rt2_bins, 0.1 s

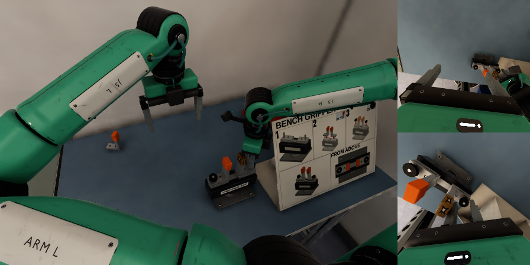R 459 238 136, -2 -7 -100, 97 -25 0, 30. L 410 456 317, 0 -1 -100, 50 -87 1, 110. Base. Camera 40 334 648, 71 12 -70, 15 -99 -2

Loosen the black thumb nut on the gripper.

0 128 128 124 128 128 120 186 128 128 128 128 128 128 0 128 128 128
